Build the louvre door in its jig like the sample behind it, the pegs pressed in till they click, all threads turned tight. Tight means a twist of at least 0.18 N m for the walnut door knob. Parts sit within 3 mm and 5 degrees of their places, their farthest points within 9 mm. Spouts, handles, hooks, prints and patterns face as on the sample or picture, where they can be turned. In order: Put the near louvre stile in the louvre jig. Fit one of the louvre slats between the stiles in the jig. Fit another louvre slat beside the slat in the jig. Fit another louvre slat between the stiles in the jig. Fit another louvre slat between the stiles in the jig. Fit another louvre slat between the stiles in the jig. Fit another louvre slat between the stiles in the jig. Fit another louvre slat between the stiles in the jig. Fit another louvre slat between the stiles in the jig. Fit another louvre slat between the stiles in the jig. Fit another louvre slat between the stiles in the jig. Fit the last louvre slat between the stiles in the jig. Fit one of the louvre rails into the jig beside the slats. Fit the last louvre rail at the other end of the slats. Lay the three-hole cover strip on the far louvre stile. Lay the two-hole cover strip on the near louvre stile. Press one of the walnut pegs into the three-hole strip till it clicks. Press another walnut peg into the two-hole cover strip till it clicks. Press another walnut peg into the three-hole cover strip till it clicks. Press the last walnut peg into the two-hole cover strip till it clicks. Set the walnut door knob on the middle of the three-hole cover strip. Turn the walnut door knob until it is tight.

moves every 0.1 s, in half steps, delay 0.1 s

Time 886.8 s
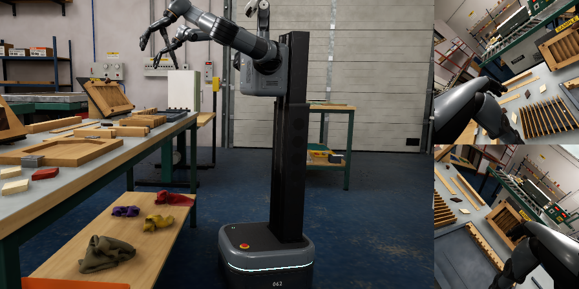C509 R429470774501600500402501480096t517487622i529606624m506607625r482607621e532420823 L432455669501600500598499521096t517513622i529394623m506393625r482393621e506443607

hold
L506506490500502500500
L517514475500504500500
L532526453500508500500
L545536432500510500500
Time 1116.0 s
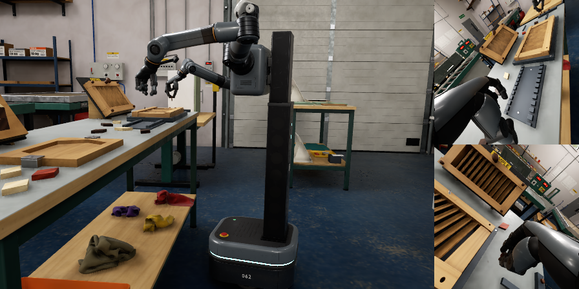C509 R427512830500600500400500507005t516535624i524558626m506555624r487542557e535496852 L427506642500600500570499429026t517483608i527425609m506457574r487459566e529441614

R467500397
R467500396
R467500397
R465502397t503512496r500501500
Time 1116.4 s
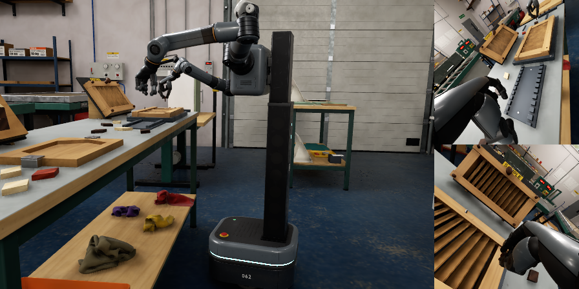C509 R420512808500600500400500507005t516535624i524558626m506555624r487542557e521498845 L427506642500600500570499429026t517483608i527425609m506457574r487459566e529441614

R466500395
R467500396
R467500396
R467500397
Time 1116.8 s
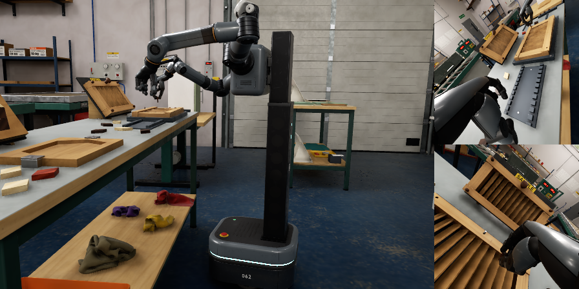C509 R413512785500600500400500507005t516535623i524558626m506555624r486543557e506499834 L427506642500600500570499429026t517483608i527425609m506457574r487459566e529441614

R467500397e441484439
R466500395
R467500397
R467500397
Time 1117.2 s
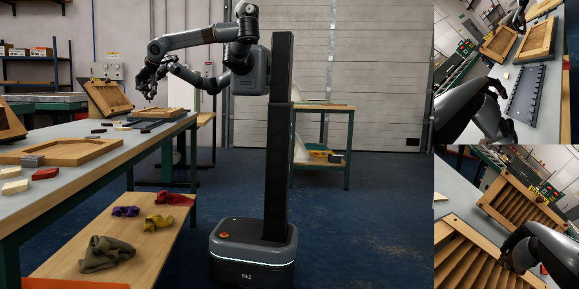C509 R405512762500600500400500507005t516535623i524558626m506555624r486543557e494496820 L427506642500600500570499429026t517483608i527425609m506457574r487459566e529441614

R467500396
R468498398e459458427
R470498405e464450435
R471500419e473460435
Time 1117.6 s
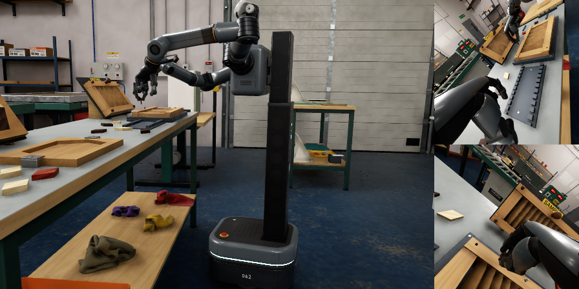C509 R398512740501600500400501507005t516535623i524558626m506555624r486543557e484490804 L427506642500600500570500429026t517483608i527425609m506457574r487459566e529441614

R480510438e485478446
R487516458
R491522479
R498522495
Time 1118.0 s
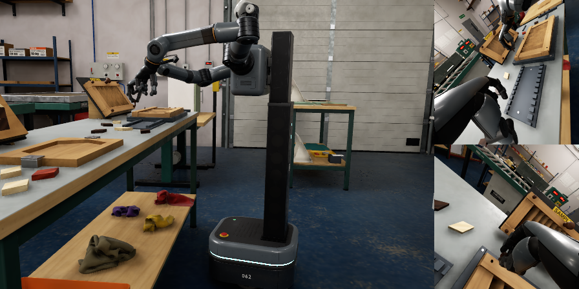C509 R394515727500600500400500507005t516535623i524558626m506555624r486543557e480484792 L427506642500600500570500429026t517483608i527425609m506457574r487459566e529441614

R500514500
Rt503512497i499489496m500498500
hold
hold
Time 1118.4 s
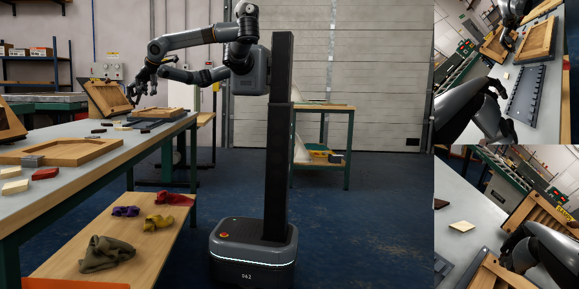C509 R394517727500600500400500507005t516535624i524558626m506555624r486543557e481485791 L427506642500600500570500429026t517483608i527425609m506457574r487459566e529441614

R502504501498500504500
R504508502495500507500
R506510502494500508500
R506510502494502508500
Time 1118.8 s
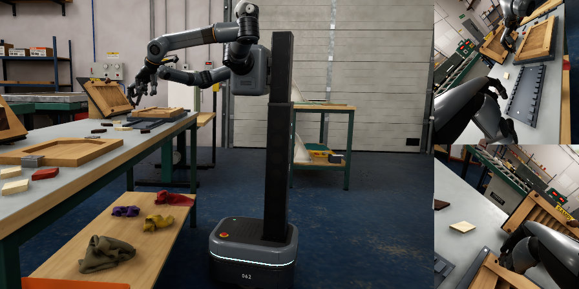C509 R394518727497600498400497507005t516535624i524558625m506555624r486543557e481487792 L427506642500600500570500429026t517483608i527425609m506457574r487459566e529441614

R504510500495500507500
R503512499496500505500
R500514500
R500512500
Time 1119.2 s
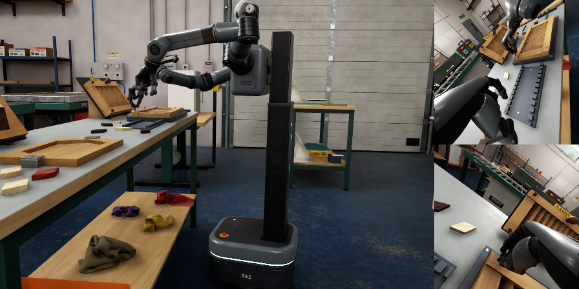C509 R395520727492600495401493508005t516535624i524558625m506555624r486543557e483490795 L427506642500600500570500429026t517483608i527425609m506457574r487459566e529441614

R500508500
hold
hold
hold
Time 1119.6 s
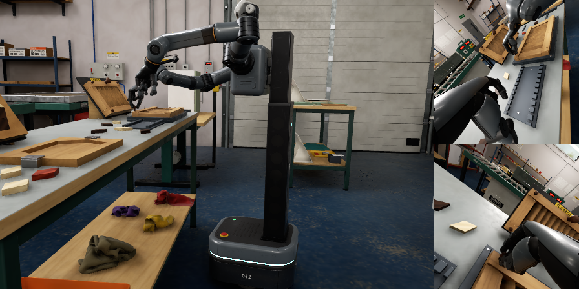C509 R394522727492600495401493508005t516535624i524558625m506555624r486543557e483491795 L427506642500600500570500429026t517483608i527425609m506457574r487459566e529441614

R497502501
R497504501
R500508500
R500512500
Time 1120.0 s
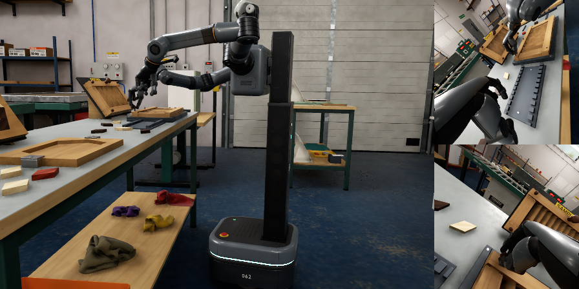C509 R394522727492600494401493508005t516535624i524558625m506555624r486543557e483491795 L428506642500600500570500429026t517483608i527425609m506457574r487459566e529441614

R500514500
hold
hold
hold
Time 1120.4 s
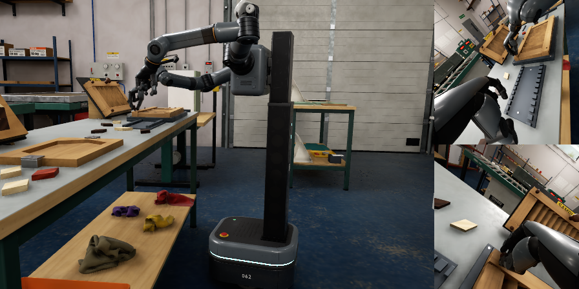C509 R394524727492600494401493508005t516535624i524558625m506554624r486543557e483492795 L428506642500600500570500429026t517483608i527425609m506457574r487459566e529441614

R500506500t503520493i499485494m500495497
R499510502t504530488i498481492m500490495r500500501
R499514502t505532486i498479491m500489494
R497518501r500500499
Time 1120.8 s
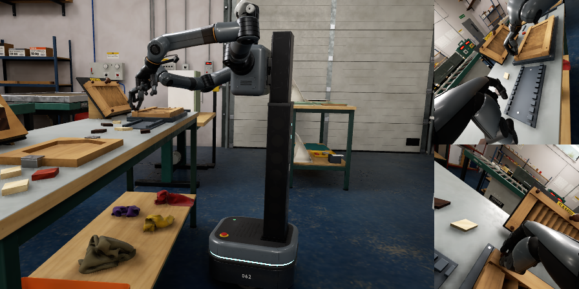C509 R395524727492600494401492508004t516536624i524558625m506554624r486543557e484492795 L428506642500600500570500429026t517483608i527425609m506457574r487459566e529441614

R497522501r500500499
R497524501m500490495
R497524501
Rt505531485i498481492m500488493
